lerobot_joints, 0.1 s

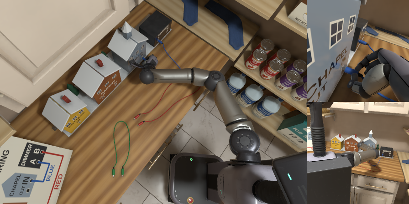R joints 69 74 104 78 33 92 -34, 477 -586 36, 40 -42 -81, -63 -77 9, 1, tips 15 28 90, 15 47 92, 6 38 53, -8 36 47. Torso joints 772. Base. Camera 435 -30 989, -2 -32 -95, -100 -8 5
{"j1.pos": 68.9, "j2.pos": 74.2, "j3.pos": 104.2, "j4.pos": 78.5, "j5.pos": 32.7, "j6.pos": 92.2, "j7.pos": -33.7, "grip.pos": 2, "thumb_x.pos": 14.5, "thumb_y.pos": 28.5, "thumb_z.pos": 90.5, "index_x.pos": 15.4, "index_y.pos": 46.9, "index_z.pos": 92.1, "middle_x.pos": 5.8, "middle_y.pos": 38.1, "middle_z.pos": 52.9, "ring_x.pos": -8.2, "ring_y.pos": 36.0, "ring_z.pos": 47.3, "t1.pos": 771.5, "forward.pos": 0.0, "left.pos": 0.0, "turn_left.pos": 0.0}

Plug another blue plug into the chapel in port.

{"j1.pos": 69.1, "j2.pos": 73.5, "j3.pos": 104.2, "j4.pos": 76.9, "j5.pos": 32.6, "j6.pos": 91.7, "j7.pos": -34.2, "grip.pos": 0, "thumb_x.pos": 19.5, "thumb_y.pos": 53.5, "thumb_z.pos": 73.5, "index_x.pos": 21.4, "index_y.pos": 23.9, "index_z.pos": 72.1, "middle_x.pos": 5.8, "middle_y.pos": 38.2, "middle_z.pos": 52.8, "ring_x.pos": -8.2, "ring_y.pos": 36.0, "ring_z.pos": 47.3, "t1.pos": 771.6, "forward.pos": 0.0, "left.pos": 0.0, "turn_left.pos": 0.0}
